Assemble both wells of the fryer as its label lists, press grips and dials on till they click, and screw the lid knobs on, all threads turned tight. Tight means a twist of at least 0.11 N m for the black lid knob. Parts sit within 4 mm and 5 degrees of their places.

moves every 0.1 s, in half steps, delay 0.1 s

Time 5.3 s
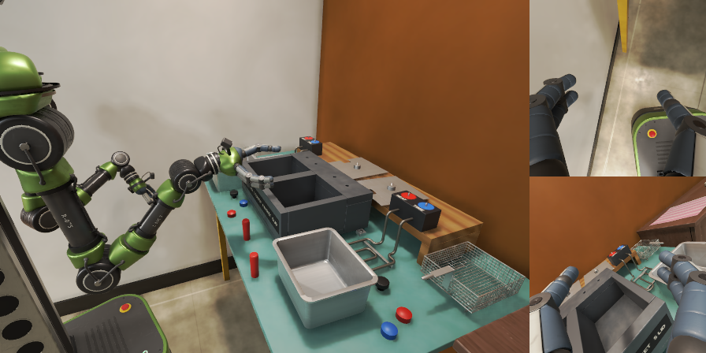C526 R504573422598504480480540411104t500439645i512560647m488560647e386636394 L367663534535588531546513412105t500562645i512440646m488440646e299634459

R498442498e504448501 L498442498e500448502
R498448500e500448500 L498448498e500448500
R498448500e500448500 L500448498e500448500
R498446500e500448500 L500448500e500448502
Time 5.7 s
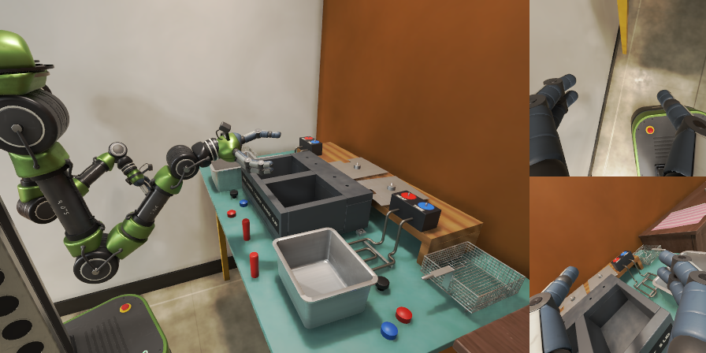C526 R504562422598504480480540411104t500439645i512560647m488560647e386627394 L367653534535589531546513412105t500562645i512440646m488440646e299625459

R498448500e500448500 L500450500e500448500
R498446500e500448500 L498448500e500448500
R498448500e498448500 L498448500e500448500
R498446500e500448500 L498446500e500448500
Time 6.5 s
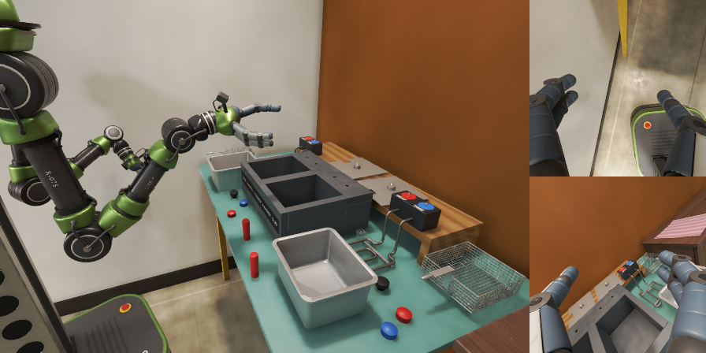C526 R504545422598504480480540411104t500439645i512560647m488560647e386608394 L367635534535589531546513412105t500562645i512440646m488440646e299607459

R498448500e500448500 L498448498e500448500
R498450500e498448500 L498450500e500448500
R498448500e498448500 L500448500e500448500
R496444499e500448500 L500446500e500448502
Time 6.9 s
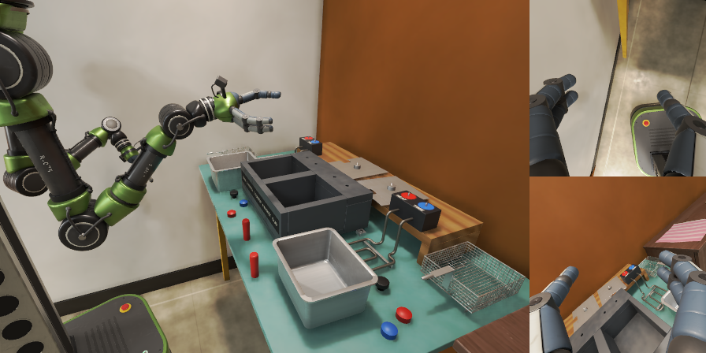C526 R504537422598504480480540411104t500439645i512560647m488560647e386599394 L367627534535589531546513412105t500562645i512440646m488440646e299598459

R496446499e500448500 L498448500e500448500
R498446498e500448500 L498448500e500448500
R498448498e500448500 L498448500e500448500
R498448498e500448500 L498448498e500448500
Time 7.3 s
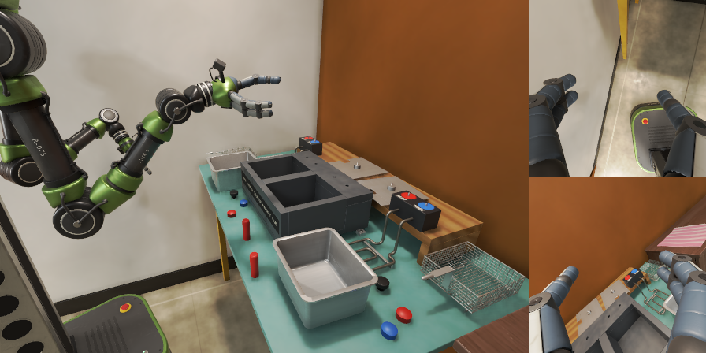C526 R504528422598504480480540411104t500439645i512560647m488560647e386590394 L367618534535589531546513412105t500562645i512440646m488440646e299589459

R498448500e500448500 L498448498e500448500
R498448500e500448500 L498448498e500448500
R498448500e500448500 L498448500e500448500
R498446500e500448500 L498448500e500448500
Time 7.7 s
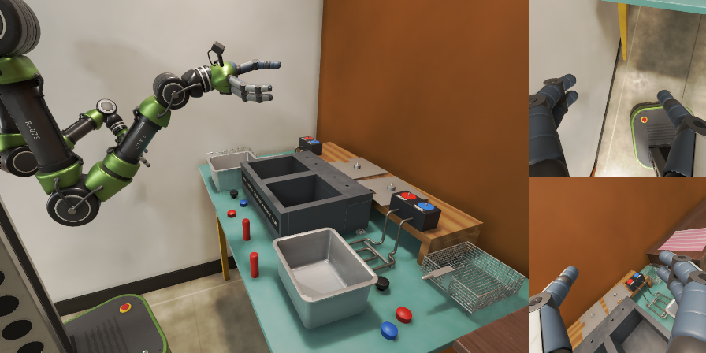C526 R504518422598504480480540411104t500439645i512560647m488560647e386581394 L367608534535589531546513412105t500562645i512440646m488440646e299580459

R496446497e500448500 L498446500e500448500
R496444497e502448500 L498446500e500448502
R498448498e498448500 L498450500e500448500
R498456500e494448497 L498456500e498446498
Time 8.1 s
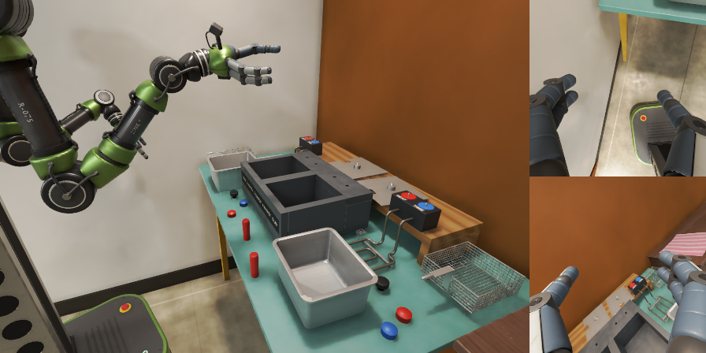C526 R504508422598504480480540411104t500439645i512560647m488560647e386572394 L367599534535589531546513412105t500562645i512440646m488440646e299571459

R498466500e491454496 L498466500e498452498
R498476500e493468496 L498474498e498466498
R498484498e498482500
hold
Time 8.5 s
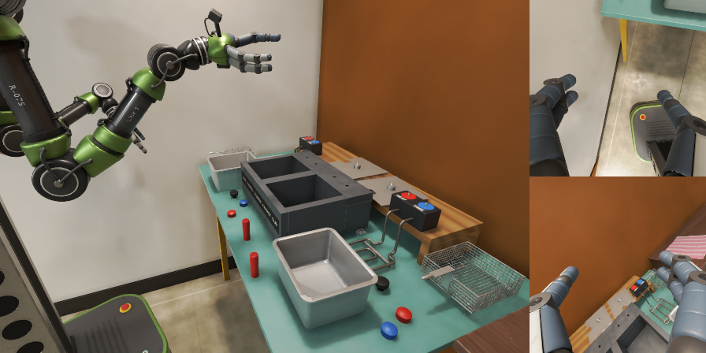C526 R504503422598504480480540411104t500439645i512560647m488560647e385564393 L367593534535589531546513412105t500562645i512440646m488440646e299562459

L500496500
R496496499
hold
hold
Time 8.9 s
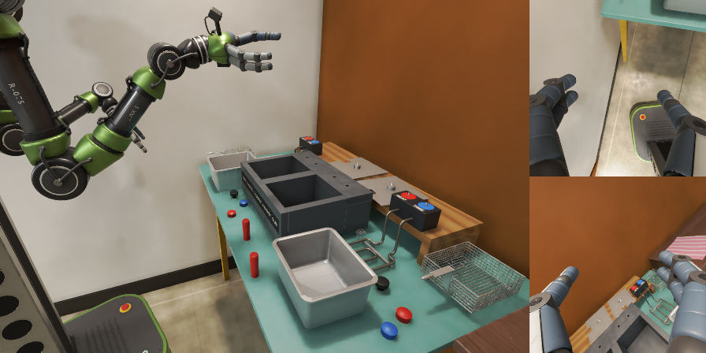C526 R504503422598504480480540411104t500439645i512560647m488560647e385564393 L367593534535589531546513412105t500562645i512440646m488440646e299562459

hold
B503499498
B511495492
B522489484
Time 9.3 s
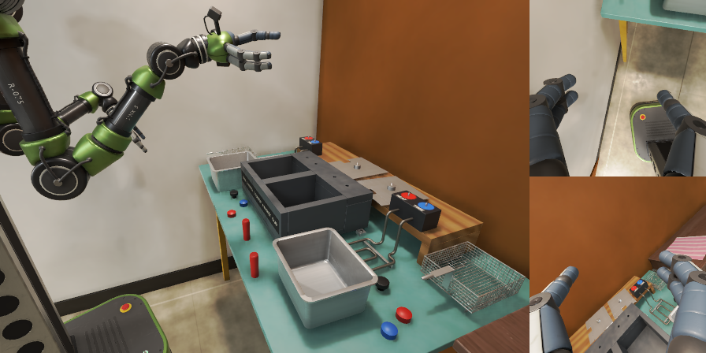C526 R504502421598504480480540411104t500439645i512560647m488560647e385564393 L367593534535588531545513412105t500562645i512440646m488440646e299562459

B532482476
B541477469
B549474463
B554471459
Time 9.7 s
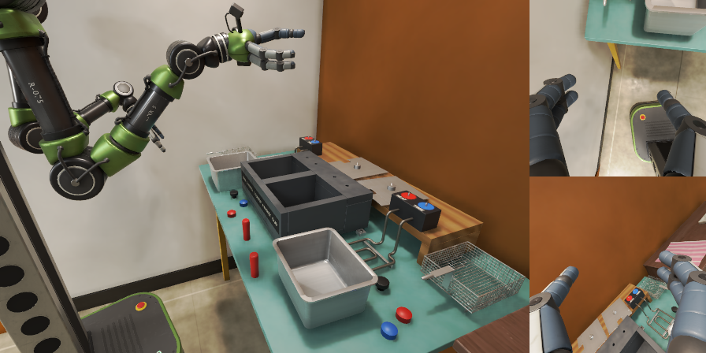C526 R516502413596504474474540412104t500439645i512560647m488560647e397564392 L387593534537588529540513409105t500562645i512439646m488439646e315562463

B557469457
B558468456
B557468456
B554470458
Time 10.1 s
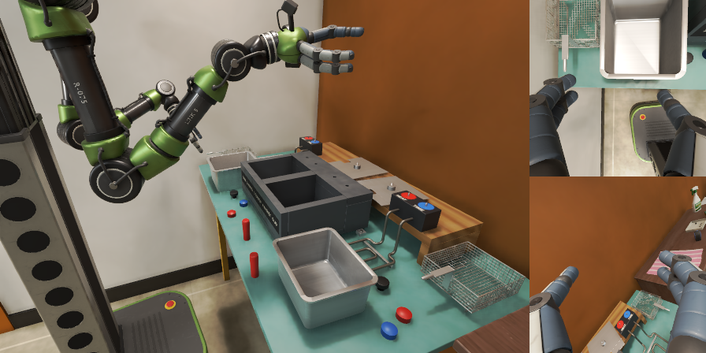C526 R545502391592504460462540417104t500439645i512560647m488560647e420564389 L434593529540589523526513404105t500562645i512440646m488440646e348562469

B550473462
B543477467
B534481474
B524487482
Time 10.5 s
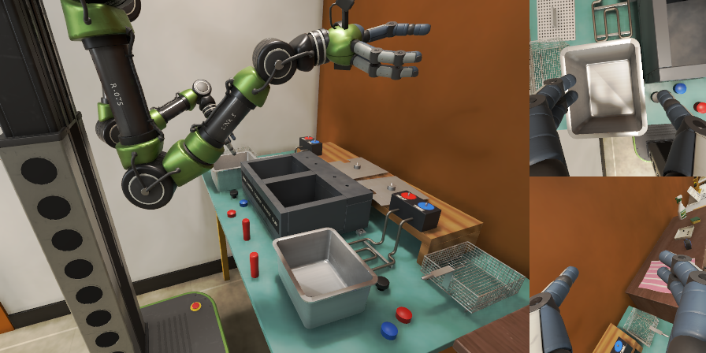C526 R564503372587504451453540421104t500439645i512560647m488560647e439564382 L468593521542589519516513402105t500562645i512440646m488440646e377562470

B514493490
hold
hold
hold
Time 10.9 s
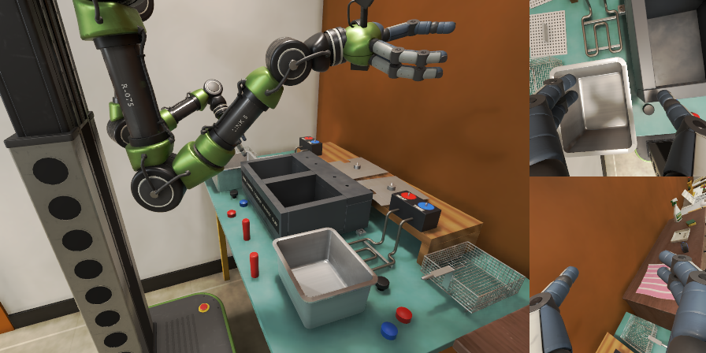C526 R567502366586504449451540422104t500439645i512560647m488560647e445564380 L476593518543589518514513402105t500562645i512439646m488440646e386562470

hold
hold
hold
R500500498
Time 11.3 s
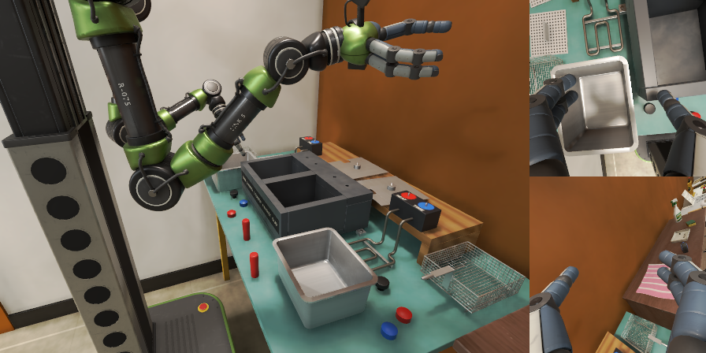C526 R567502367586504449451540422104t500439645i512560647m488560647e445564380 L475593519543588518514513402105t500562645i512440646m488440646e386562470

hold
hold
hold
hold
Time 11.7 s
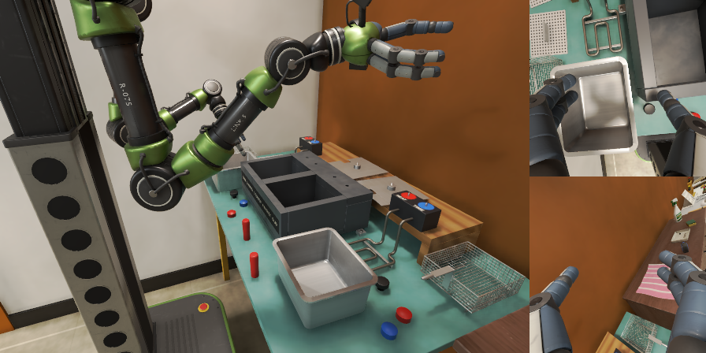C526 R567502367586504449452540422104t500439645i512560647m488560647e445564380 L475593518543588518514513402105t500562645i512440646m488440646e386562470

hold
R492520500507500507500 L488508510496494501500
R481542502513502515500 L475518524491486504500
R468572506520502524500 L457530541486474508500
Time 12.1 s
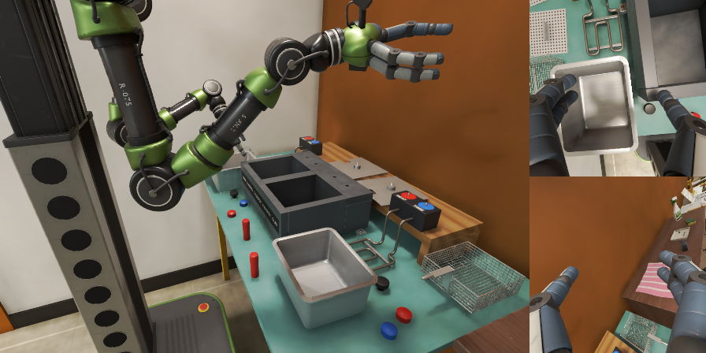C526 R567504367585507449451541423104t500439645i512560647m488560647e445564380 L475593519542589517515512402105t500562645i512440646m488440646e386562470

R462592509527504530500 L449540551482464511500
R458606508530504534500 L449546553481466513500
R458612508532504537500 L456550546484474511500
R457614510533506539500 L469544533488488508500
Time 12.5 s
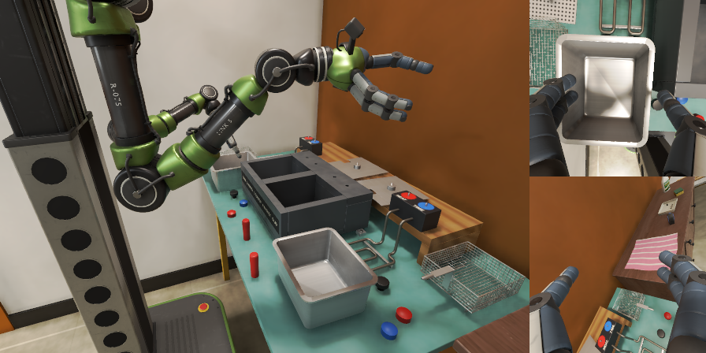C526 R560521368581529450442542431104t500439645i512560647m488560647e437564380 L466601528534593515533503406105t500562645i512439646m488439646e389562469

R457616510533506539500 L480536519493498505500
R456616508533508539500 L490520508497504504500
R456616506531508539500
R456616506531508539500 L498500500500502500500
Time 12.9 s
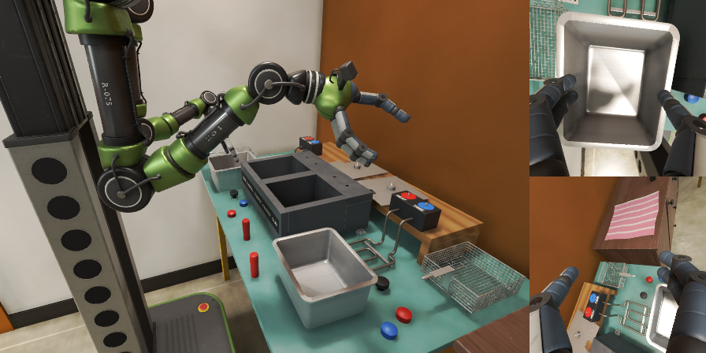C526 R554539370572553455431541440104t500439645i512560647m488560647e430563379 L463606531531594511535500406105t500562645i512439646m488439646e392562470

R458616508531508541500
R460616508531510541500
R460616508531510541500
R460616508529510540500
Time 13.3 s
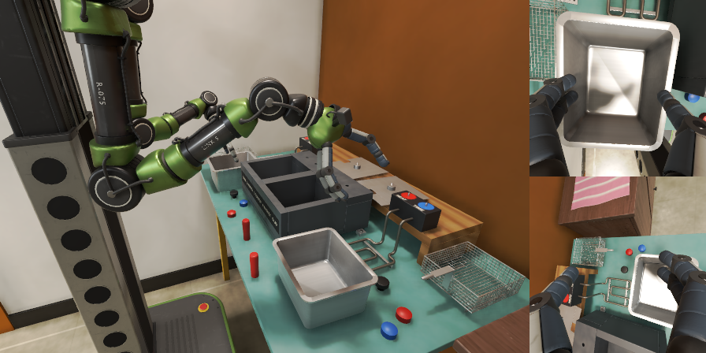C526 R546563372551578465418532452104t500439645i512560647m488560647e426563379 L463606531531595511534500406105t500562645i512439646m488439646e392562470

R460618508529510540500
R460618508526510542500
R460618506526512542500
R460616506526512542500 L498500500
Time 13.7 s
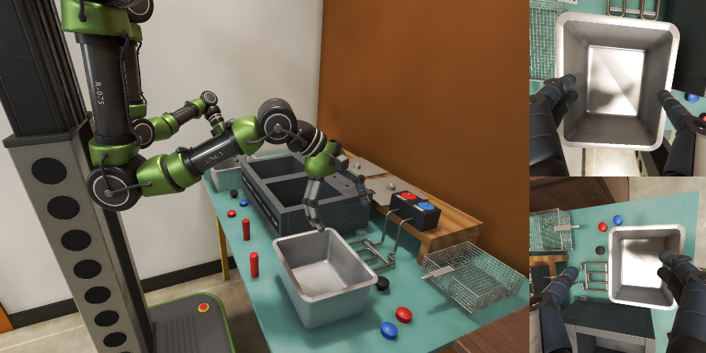C526 R538584374528593477409518462104t500439645i512560647m488560647e425563380 L463606531531595511534500406105t500562645i512439646m488439646e392562470

R462610507525512538500
R469594504521508531500
R477572504514506521500
R487542502508502512500
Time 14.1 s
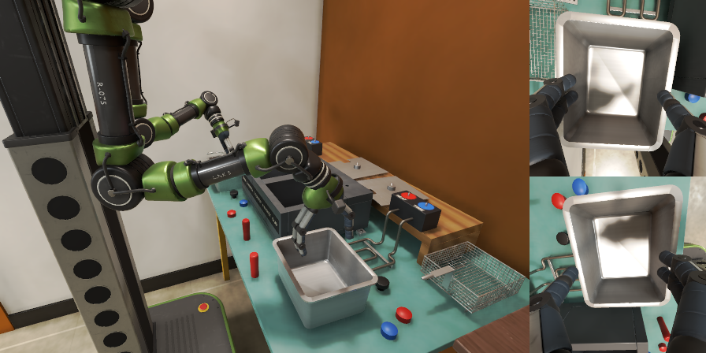C526 R533601375508599488405504469104t500439645i512560647m488560647e427563380 L463607531531595511534500406105t500562645i512439646m488439646e392562470

R494518501
R496504499502500502500
hold
hold
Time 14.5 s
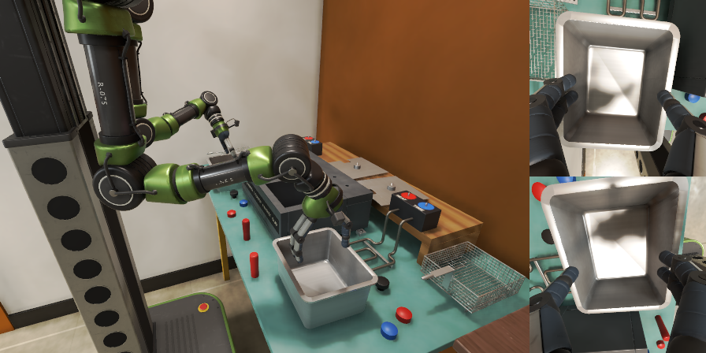C526 R531607375503600492405500470104t500439645i512560647m488560647e427563380 L463607531531595511534500406105t500562645i512439646m488439646e392562470

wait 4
L496498499
R498500498
hold
hold
hold
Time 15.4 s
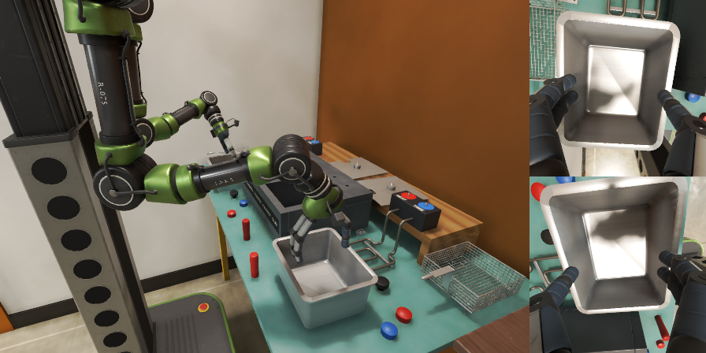C526 R531607375502600492405500470104t500439645i512560647m488560647e428563380 L463606531531594511534500406105t500562645i512439646m488440646e392562470

R500520500 L500520500
R502542502 L500544500
R502562502 L500564500
R502568502t500496500i500504500m500504500 L500568500t500504500i500496500m500496500
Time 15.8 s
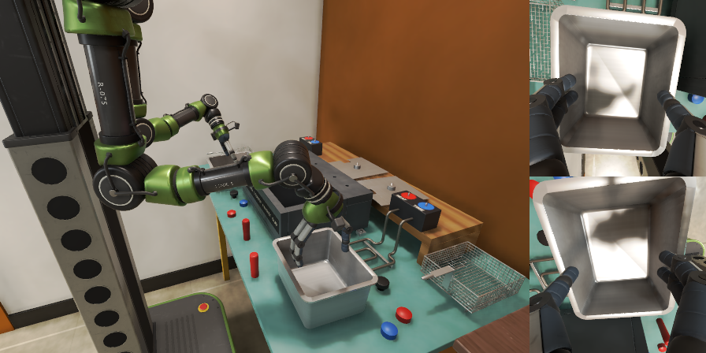C526 R531611375502600492405500470104t500439645i512560647m488560647e428563380 L463611531531595511534500406105t500562645i512439646m488439646e392562470

R500560500498500498500t500488500i500512500m500512500 L500560500t500512500i500488500m500488500
R498546500t500488500i500513500m500513500 L498546498t500512500i500488500m500488500
R498524500t500489500 L498526498t500511499i500492500m500492500
Rt500489498i500507499m500507499 Lt500511497i500493499m500493499
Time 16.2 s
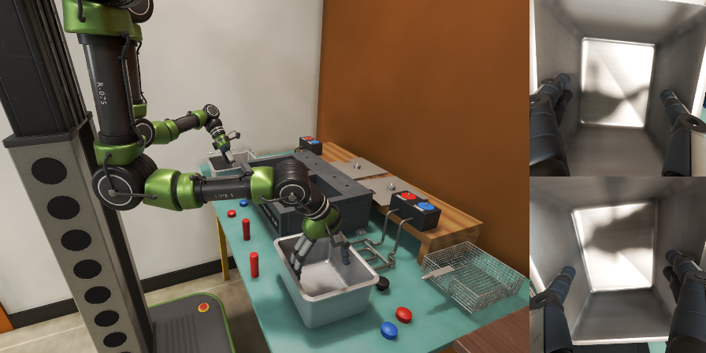C526 R532620375503600491405500470117t500434648i512568648m488568648e427563380 L463620531531594511534500406117t500566648i512432648m488432648e392562470

Rt500487496i500508498m500508498 Lt500513496i500492498m500491498
Rt500486494i500510497m500510497 L498502498500498502500t500514495i500490497m500490497
R498504500t500484493i500511496m500511496 Lt500515494i500489496m500488496
Rt500483492i500513495m500513495 Lt500517493i500487496m500486495
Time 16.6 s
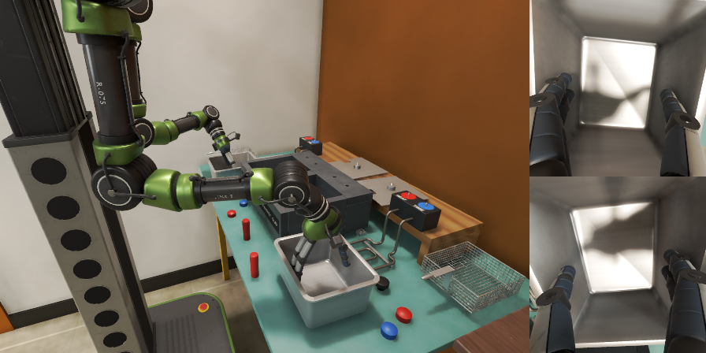C526 R532621375503600491405501470117t500433649i512567649m488567649e427563380 L463621531531594511534500406117t500567649i512433649m488433649e392562470

R498502500t500482491i500514494m500514494 Lt500518492i500486495m500485494
Rt500480490i500515493m500515493 Lt500520491i500485494m500484493
Rt500479490i500517493m500517493 Lt500521489i500483492m500482492
Rt500478490i500518492m500518492 Lt500523488i500482491m500481491
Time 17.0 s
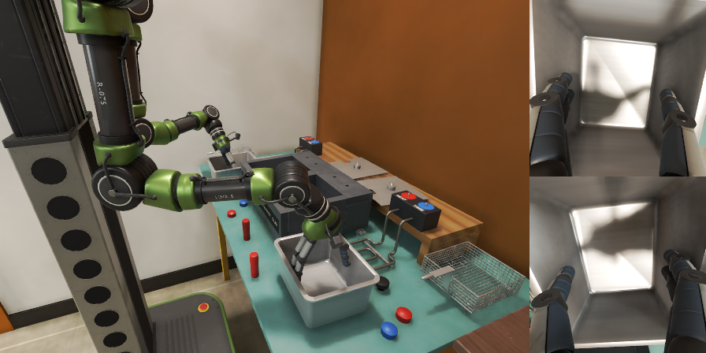C526 R532621375503600491405500470117t500432648i512567649m488567649e427563380 L463621531531595512535500406117t500568650i512433650m488434650e392562470

Rt500477488i500520491m500520491 L500502500t500524487i500480490m500479490
R498498500t500475487i500521490m500521490 L500498500t500525486i500479490m500478489
R498478502502496500500t500474487i500522490m500522490 L500478500t500526486i500478490m500477489
R498448502502490500500t500473486i500524489m500524489 L500452498t500528485i500477489m500476488
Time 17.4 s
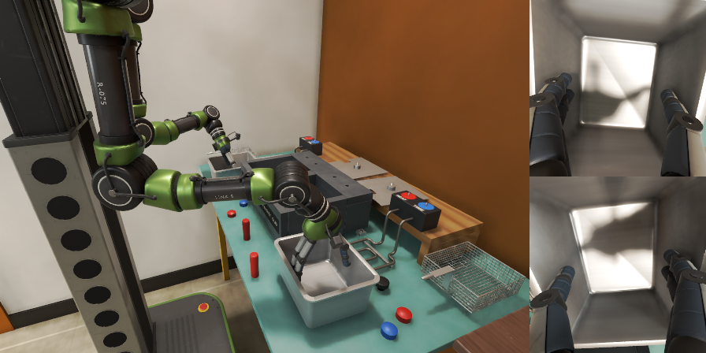C526 R532621375503600491405500470117t500432648i512567649m488567649e427563380 L463621531530595511535500406117t500567648i512433649m488433649e392562470

R499408504502474500500t500472485i500525488m500525488 L503414496500496498500t500529484i500476488m500474487
R499382506502456500500t500470483i500526487m500526487 L504390493500490498500t500530483i500475487m500473487
R498368508502442500500t500468483i500527487m500527487 L504374491503486494500t500532483i500473487m500472487
R499364516502434500500t500467481i500528486m500528486 L507370487506486491500t500533482i500472487m500471486
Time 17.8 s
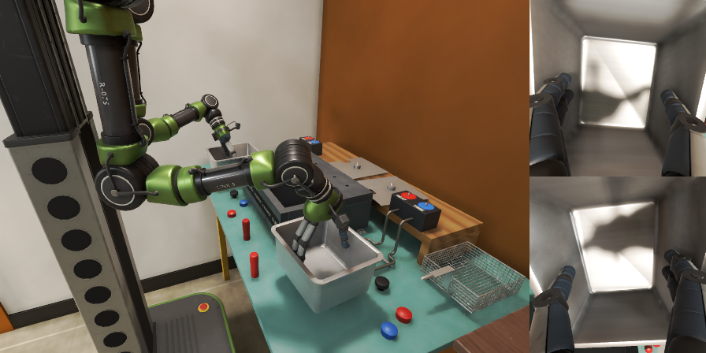C526 R532606377504600493411500454117t500433648i512567649m488567649e428563381 L464607531530594513538500408117t500567647i512432648m488433649e391562470

R499370535502428500500t500466480i500529485m500529485 L516372483506486491500t500534481i500471486m500470485
R499384557502424500500t500464479i500530484m500530484 L525378474503486494500t500536479i500471484m500469483
R499412587502426500500t500463478i500531484m500531484 L544396462i500470483m500468482
R499438610502428500500i500532483m500532483 L561420447498498500500t500537478i500469482m500467481
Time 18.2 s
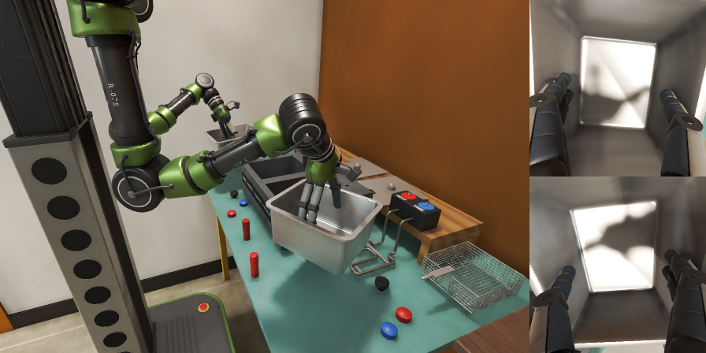C526 R532585383506600496439500421117t500433649i512568649m488568649e437564380 L467585527532593518546501411117t500567649i512433649m488433649e390562469

R497464628500434500500i500533481m500533481 L579452432495510503500i500467482m500465480
R498480634500438500500t500462477i500533480m500533480 L589476422495520507500i500466482m500464480
R497490638502442498500i500534479m500534479 L596494417495522507500i500465481m500463479
R497494638502442498500i500535477m500535477 L598502415497518504500t500538477i500465480m500463478
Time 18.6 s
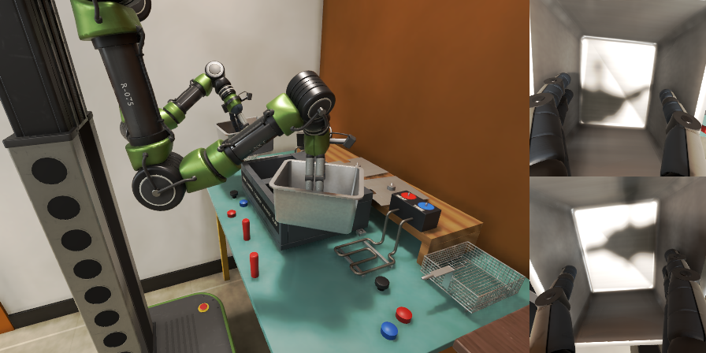C526 R532580405507600498474500404117t500434649i512569650m488569650e446564380 L481578516530594515541501409117t500566649i512431649m488431649e393563477

R493496639502442498500i500535476m500535476 L598506415i500465479m500463477
R490500637502440498500i500535476m500534476 L596508415498506500500i500465478m500463476
R482506631502442498500i500532478m500532478 L593514420i500465477m500463475
R480512620502446498500i500530479m500530479 L587518431i500465476m500463474
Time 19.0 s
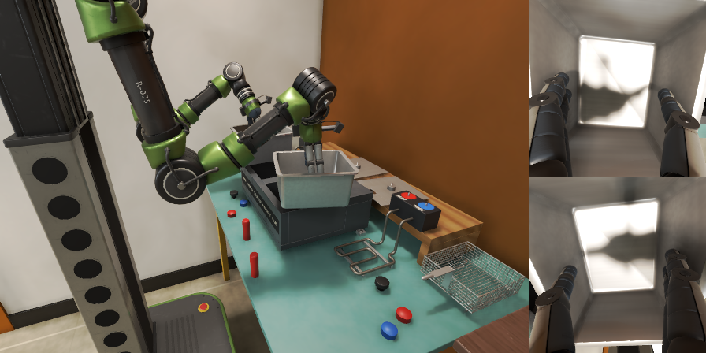C526 R531580428508600501509500400117t500435649i512569650m488569650e454562384 L499579501530595512536501407117t500564650i512430649m488430649e401564484

R481516596500456498500i500528480m500528480 L569522448i500464475
R485516566500468498500i500527482m500527482 L548522465i500465476m500465475
R491510535i500528483m500528483 L524516480500500498500i500467477m500466477
R493502515i500529484m500529484 Li500469478m500468478
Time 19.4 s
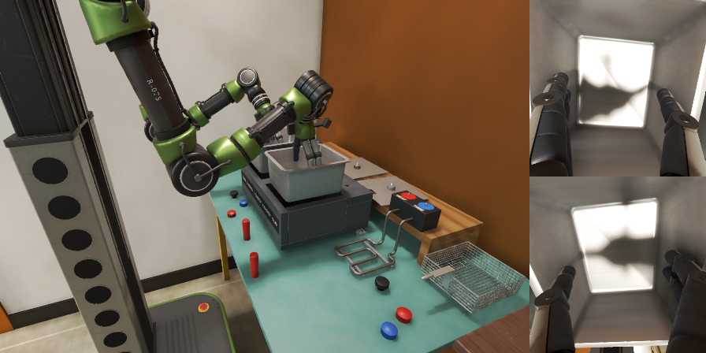C526 R529583443509600503532500405117t500433649i512567647m488567647e458561389 L510583493529595512535500406117t500563650i512429649m488429649e409563485

Ri500531484m500530484 Li500471479m500470479
Ri500532484m500532484 Li500473480m500472480
Ri500532484m500532484 Li500475481m500474481
Ri500532484m500532484 Li500476483m500474482
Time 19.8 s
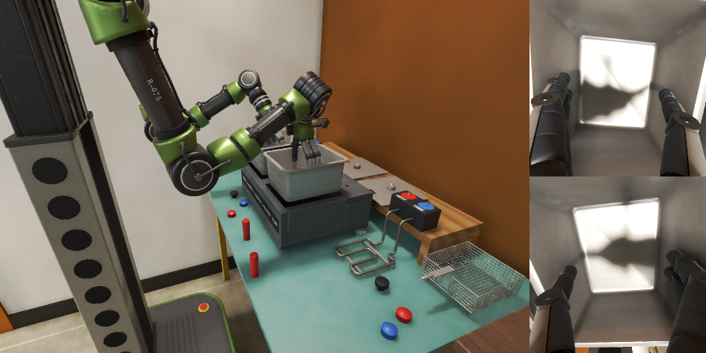C526 R529584445509600504534500406117t500435649i512569646m488569646e459561390 L511584492530595512535500406117t500567649i512432649m488433649e409563485

Ri500532483m500532483 Li500473484
Ri500533482m500533482 Li500472485m500471484
Ri500534481m500534481 Li500470485m500470484
Li500469485m500468484
Ri500535480m500535480 Li500468485m500468484
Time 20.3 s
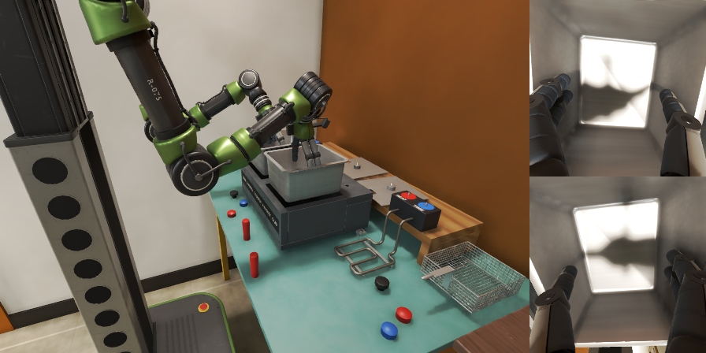C526 R529584445509600504534500406117t500435649i512570648m488570647e459561390 L511584492530595512535500406117t500566649i512432646m488432646e409563485

Ri500536478m500535479 Li500468484m500468483
Rm500536478 L498496500m500467483
Ri500536476 Li500467483m500466482
R498508500i500537475m500536477 L498508500i500467482m500465481
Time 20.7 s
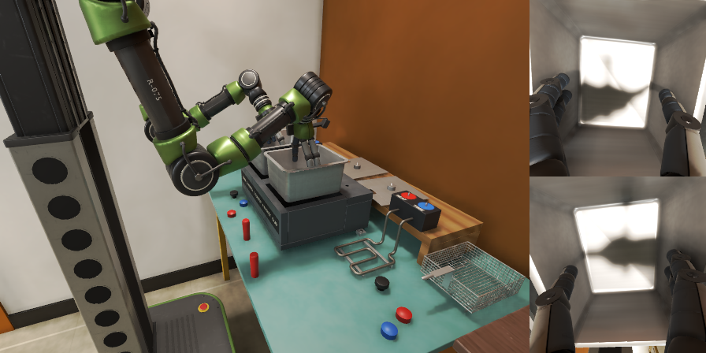C526 R529584445509600504534500406118t500436650i512571649m488571648e459561390 L511584492530595512535500406117t500566649i512431647m488431647e409563485

R498526502 L498526502500502500500i500466481m500465480
R496550501500498500500i500537474m500536476 L498550502i500466479m500464479
R496568501i500536475 L498568502i500465477m500464478
R496580499i500535476m500537475 L496580499i500464476m500463477
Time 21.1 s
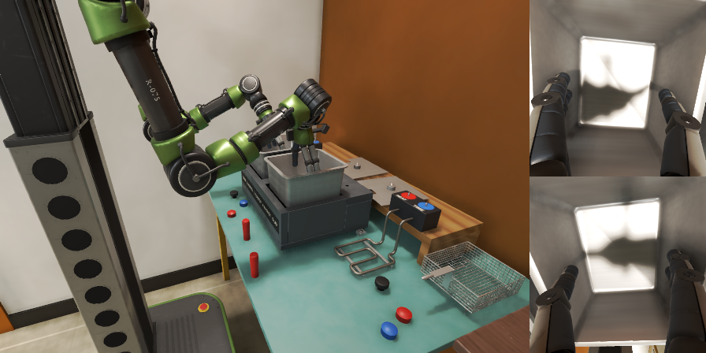C526 R529588445509600504534500406117t500437650i512571649m488571648e457561389 L511588492530595511535500406117t500565649i512430650m488431649e408563485

R498584500i500533477 L496586499i500464475m500463475
R498576500i500531478m500538475 L496578499i500464475m500462474
R496566497i500530479 L496566499i500466476
R496550497i500528480m500538474 L496550499i500468478
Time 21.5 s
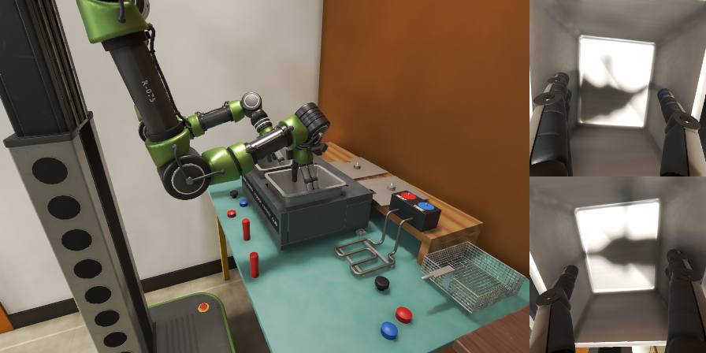C526 R529604446509600503535500406117t500436650i512571650m488571648e454562388 L511604492530595511535500406117t500564650i512429650m488429649e405564484

R496538497i500526481m500539474 L496536497i500471479m500464475
R498522498i500524482m500540473 L496522497i500473480m500465476
Ri500524485 Li500475481m500467477
L498500500i500477483m500468478
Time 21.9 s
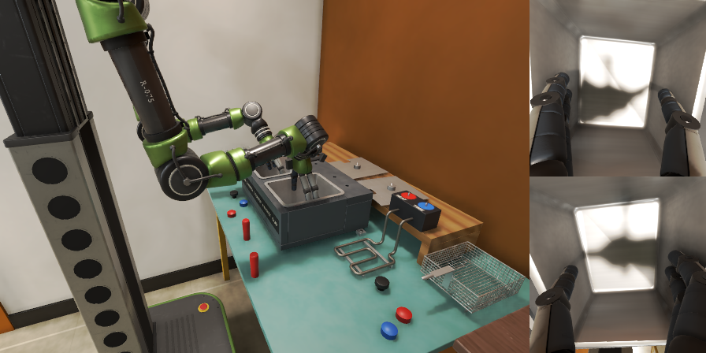C526 R528611446509600504534500406117t500436650i512571645m488571648e453562387 L511611492530595511535500406117t500565649i512430648m488431650e404564484

Ri500525487m500541471 Lm500469479
Ri500526487 Li500475487m500471480
Rt500463479i500522490m500537475 Lt500535480i500478490m500476483
Rt500486493i500499500m500504495 Lt500512494i500499499m500498494
